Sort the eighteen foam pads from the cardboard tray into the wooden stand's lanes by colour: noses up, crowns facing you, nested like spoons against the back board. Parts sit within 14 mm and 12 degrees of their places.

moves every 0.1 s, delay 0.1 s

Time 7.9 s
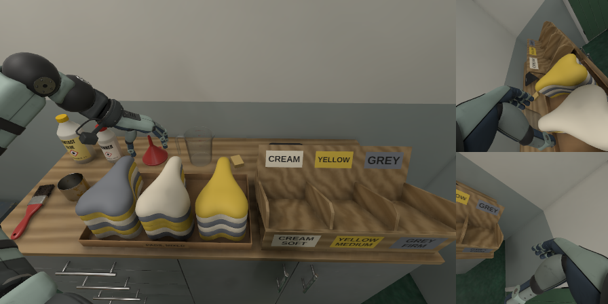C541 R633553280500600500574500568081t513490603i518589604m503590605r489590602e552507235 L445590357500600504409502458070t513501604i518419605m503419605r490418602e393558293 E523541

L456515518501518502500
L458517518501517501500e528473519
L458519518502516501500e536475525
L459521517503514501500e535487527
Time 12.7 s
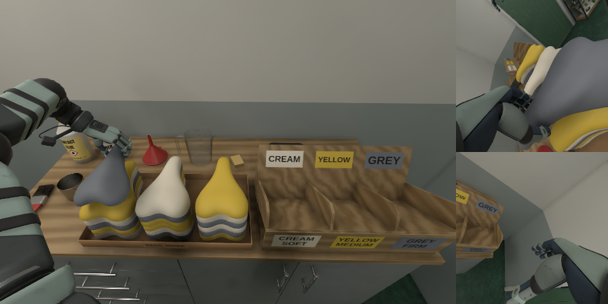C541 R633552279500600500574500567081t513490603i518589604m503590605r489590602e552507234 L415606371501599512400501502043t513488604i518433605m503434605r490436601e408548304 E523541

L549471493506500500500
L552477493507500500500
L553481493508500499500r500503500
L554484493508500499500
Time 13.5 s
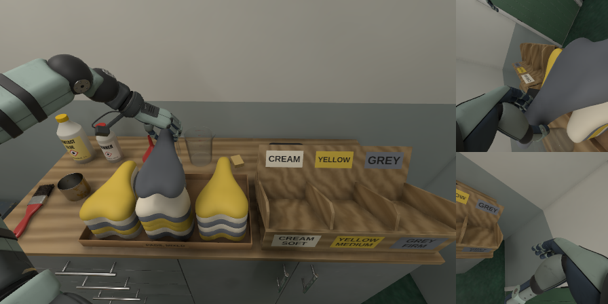C541 R633552280500600500574500567081t513490603i518589604m503590605r489590602e552507235 L462589368501594534400500503037t513486604i517436605m504437605r490438602e403543296 E523541

L556491493508500499500r500503500
L556492493508501499500e518491512
L556493493509501499500
L556494493509500500500r500503500
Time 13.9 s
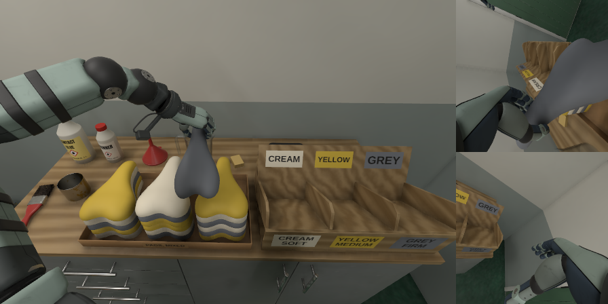C541 R633552280500600500574500567081t513490603i518589604m503590605r489590602e552507235 L483586366502590543400500503035t513485604i517437605m504438605r490440602e408540299 E523541

L556494493509500500500
L557495493509501499500
L557496493509501499500m500505499r500504499
L556496493509500500500e543488512
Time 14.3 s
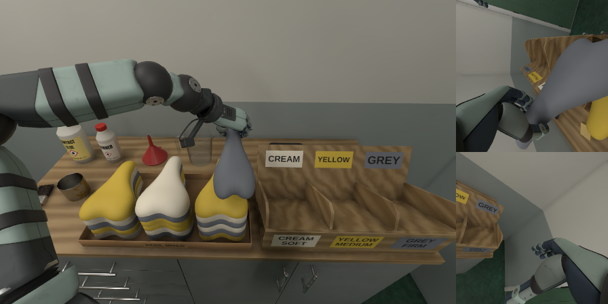C541 R633552280500600500574500567081t513490603i518589604m503590605r489590602e551507235 L506584365502583555400500503033t513484604i517438605m504439605r490441602e421533303 E523541

L555496494509500500500
L555497494509501499500
L555497494509501499500
L555497494510500500500t500479495i500514497m500507499
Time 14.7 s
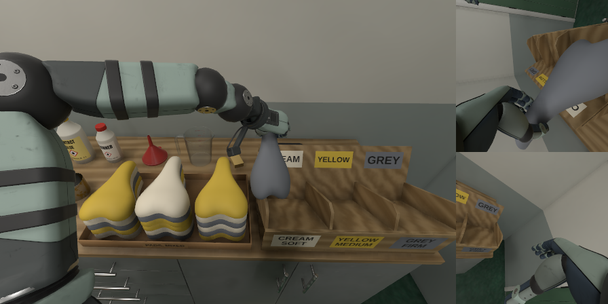C541 R633552279500600500574500567081t513490603i518589604m503590605r489590602e551507235 L530582363502575566400500504031t513483604i517439605m504440605r489442602e440528307 E523541

L555497494510500500500
L556498494510500500500
L555498495510500500500e554507496
L553498495510501500500e552512494
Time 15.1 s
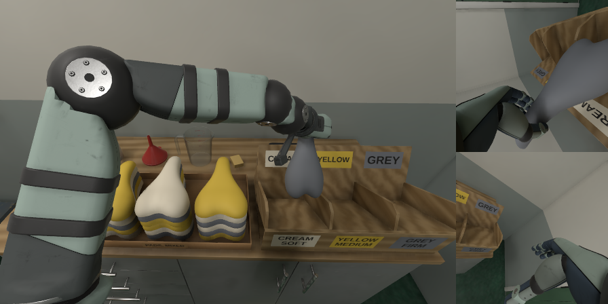C541 R633552279500600500574500567081t513490603i518589604m503590605r489590602e551507235 L557581362501564577400498503029t513482604i518440605m503441605r489442601e469527306 E523541

L550498496510501499500e550514491
L540498497509500499500e541513490
L527498497506500499500
L512498498503500500500
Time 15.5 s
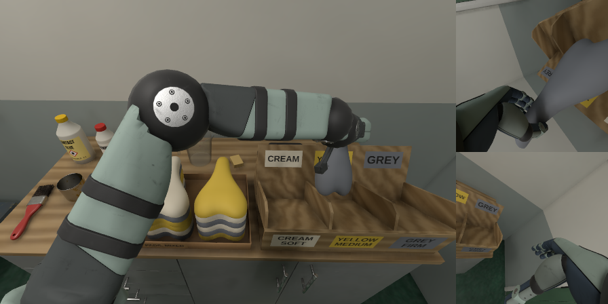C541 R633552279500600500574500567081t513490603i518589604m503590605r489590602e551507235 L574581361502555584400498504028t513481604i518441605m503441605r489442601e483531302 E523541

hold
hold
hold
hold
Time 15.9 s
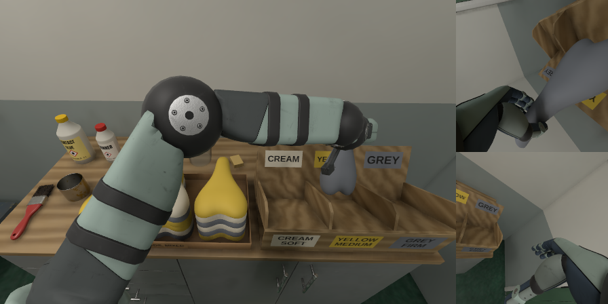C541 R632552279500600500574500567081t513490603i518589604m503590605r489590602e551507235 L576580361502553585400498504027t513481604i518441605m503442605r489443601e487532301 E523541

hold
hold
L498500500
L497499500
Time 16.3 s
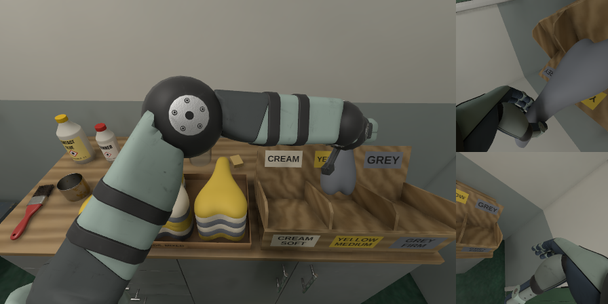C541 R633552279500600500574500567081t513490603i518589604m503590605r489590602e551507235 L576580361502553585400498504026t513480604i518441605m503442605r489443601e487532301 E523541

hold
Lr501503500
hold
B502497500
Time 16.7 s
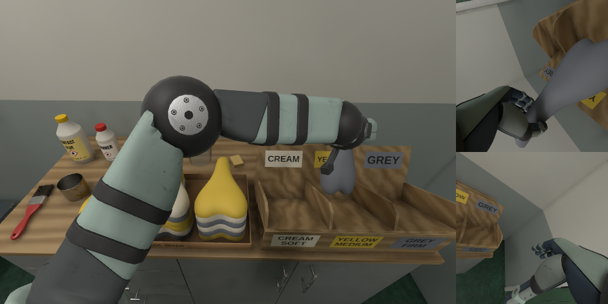C541 R633552279500600500574500567081t513490603i518589604m503590605r489590602e551507235 L576580361502553585400498504026t513480604i518441605m503442605r490443602e487532301 E523541

B506490500
B513479500
B519467500
B525457500
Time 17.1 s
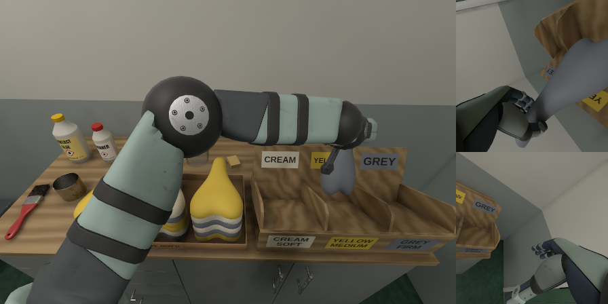C541 R633551280501600500574500567081t513490603i518589604m503590605r489590602e552507235 L577580361502553585400499504026t513480604i518442605m503442605r490443602e488532302 E523541

B529451500
B532447499
B533445499
B532446500
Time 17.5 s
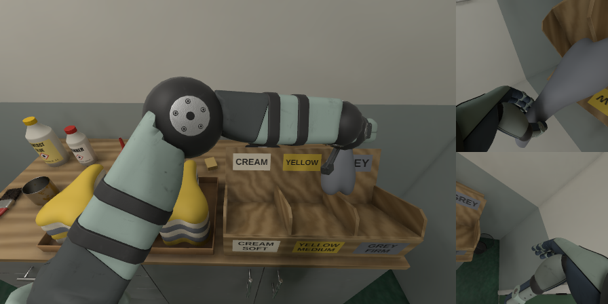C541 R633553280500600500574500567081t513490603i518589604m503590605r489590602e547507234 L576581361502553585400498504025t513480604i518442605m503442605r490444602e483532301 E523541

B529451500
B526457500
B521465500
B515475500
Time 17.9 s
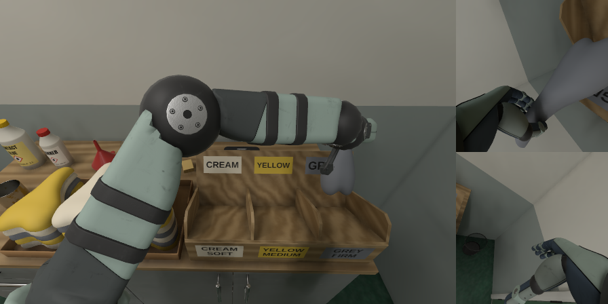C541 R632553279499600500574500567081t513490603i518589604m503590605r489590602e547507234 L576580361502553585400498504025t513480604i518442605m503442605r490444602e483532301 E523541

B508487500
hold
hold
hold
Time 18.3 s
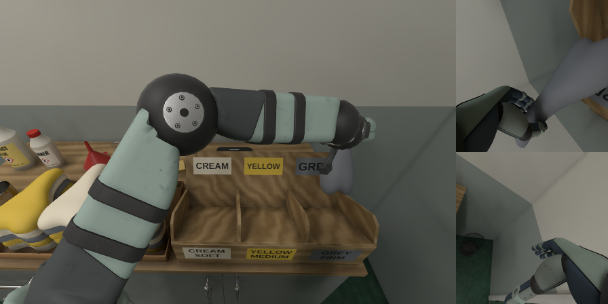C541 R631552279500600500574500568081t513490603i518589604m503590605r489590602e548507234 L575580361502553585400498504025t513480604i518442605m503442605r490444602e485531301 E523541

hold
hold
hold
hold
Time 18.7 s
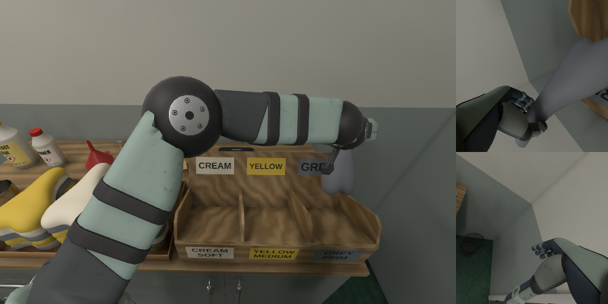C541 R633553280500600500574500567081t513490603i518589604m503590605r489590602e551507235 L576580361502553585400498504025t513480604i518442605m503442605r490444602e487532301 E523541

hold
hold
R497499499 L497507500
L499517502
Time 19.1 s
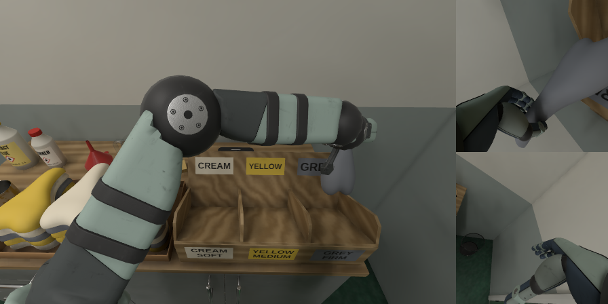C541 R633552279500600500574500567081t513490603i518589604m503590605r489590602e551507235 L576581361502553585400498504025t513480604i518442605m503442605r490444602e487532302 E523541

L499529505
L497538507
L495544507
L494545507
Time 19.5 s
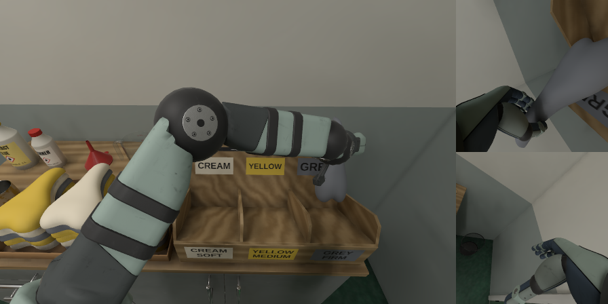C541 R633553280500600500574500567081t513490603i518589604m503590605r489590602e551507235 L575597364502553585400498504025t513480604i518442605m503442605r490444602e489539306 E523541

L495542509e506527514
L496538511e505527513
R499499499 L497528513e505523510
L499518512500500500500e505518506
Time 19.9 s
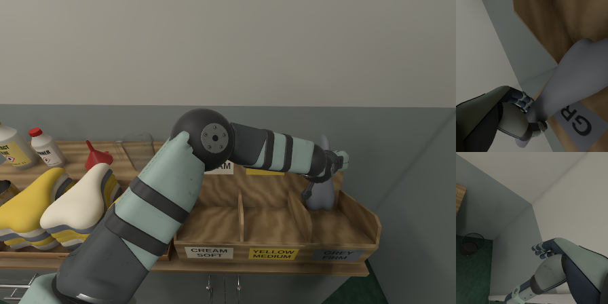C541 R633553279500600500574500567081t513490603i518589604m503590605r489590602e551507235 L574613369502553585400498504025t513480604i518442605m503442605r490444602e491549310 E523541

L499511510e504514504
L499507507t501487497i500508498m500503500r500502500e503511503
L498503504t500496499i500503499m500501500r500501500
Lt500501500i500499500m500499500r500499500
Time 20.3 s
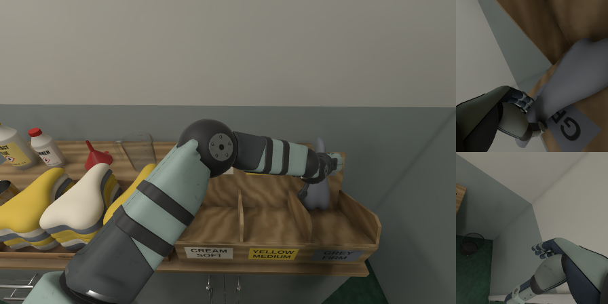C541 R633552279500600500574500567081t513490603i518589604m503590605r489590602e551507235 L575617372502553585400498504026t513480604i518441605m503442605r490444602e492552312 E523541

hold
Li500499500m500499500r500498500
Lt500500499i500499500m500499500
Lt500502500i500497500m500497500r500497500
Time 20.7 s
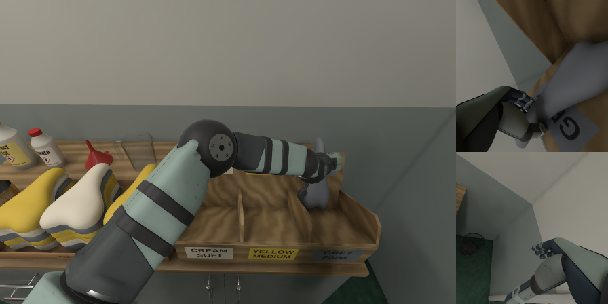C541 R633552279500600500574500567081t513490603i518589604m503590605r489590602e551507235 L575617373502553585400498504030t513482604i518439605m503441605r490442602e492552312 E523541

Lt500506500i500493500m500492500r500492500
Lt500511500i500490500m500489500r500489500
Lt500511500i500489500m500488500r500487500
Lt500511500i500489500m500489500r499487500
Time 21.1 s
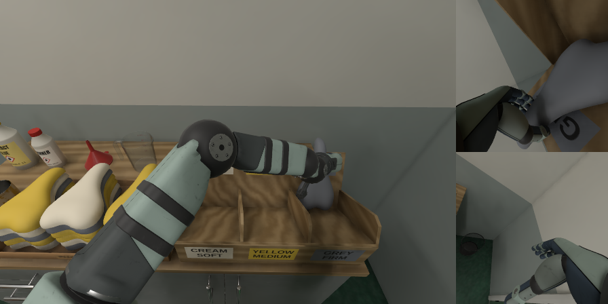C541 R633552279500600500574500567081t513490603i518589604m503590605r489590602e551507235 L575617373502553585400498504050t513492604i518429605m503430605r490431602e492552312 E523541

Li500493500
hold
Lt500502500
hold
hold
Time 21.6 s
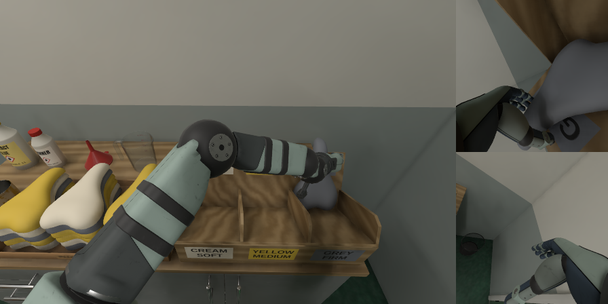C541 R633552279500600500574500567081t513490603i518589604m503590605r489590602e551507235 L574617373502553585400498504064t513499604i518423605m503423605r489422602e492552312 E523541

hold
L498493493t500503500i500497500m500497500r500497500
L497486486i500496500m500496500r500496500
L491478481t500503500
L481475479499500500500
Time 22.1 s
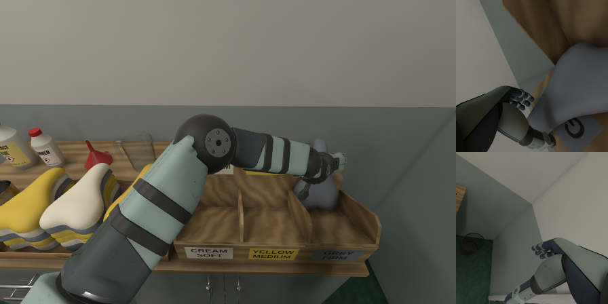C541 R633553279500600500574500567081t513490603i518589604m503590605r489590602e551507234 L573612368502553585400498504070t513502604i518419605m503420605r489419602e490547310 E523541

L465479486498499500500
L451487495496499500500e457478508
L444492501495500500500
L443494502494500500500
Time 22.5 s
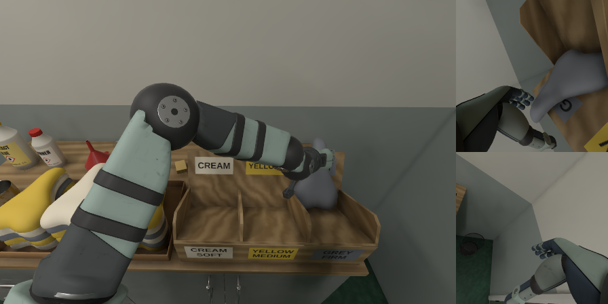C541 R633553280500600500574500567081t513490603i518589604m503590605r489590602e551507235 L555606365501557582400498503071t513503604i518419605m503419605r489418602e473536312 E523541

L443495501494500500500
L444494500494500500500
L444494499493499500500e445496499
L444494500493499501500e444500496
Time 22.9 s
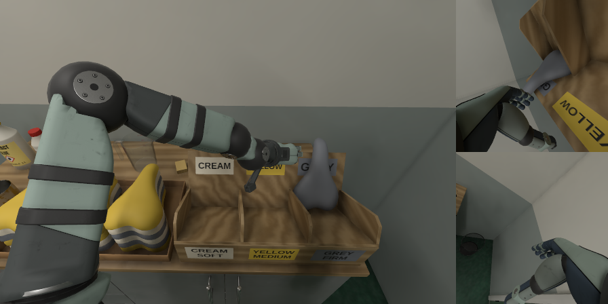C541 R633552279500600500574500567081t513490603i518589604m503590605r489590602e551507235 L535604364501564577400498503071t513503604i518419605m503419605r489418602e456532312 E523541

L444495501493500501500
L444496500492500500500
L444496500492499500500
L444496500492499501500
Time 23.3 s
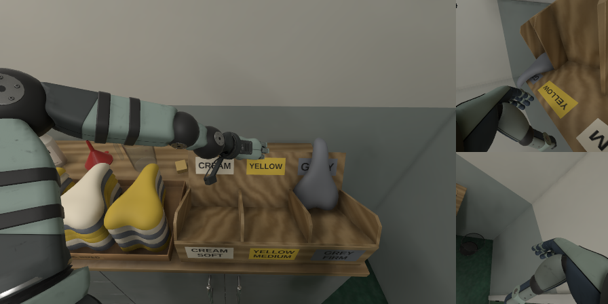C541 R633552279500600500574500568081t513490603i518589604m503590605r489590602e552507235 L511602364501572569400499503071t513503604i518419605m503419605r489418602e431532309 E523541

L444497499492500501500
L445497499492500500500
L445497500491499500500e460520480
L444497500491499501500e463526482
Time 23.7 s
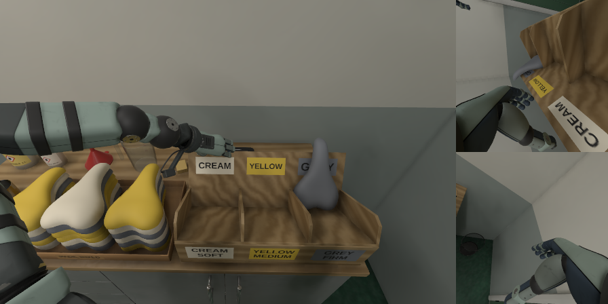C541 R633552280500600500574500567081t513490603i518589604m503590605r489590602e552507235 L487602364501580560400499503071t513503604i518419605m503419605r489418602e411538300 E523541

L444498500491499501500e465535485
L444498500491499501500e471540489
L444498500491499501500e478539492
L444499500491499501500e486531495
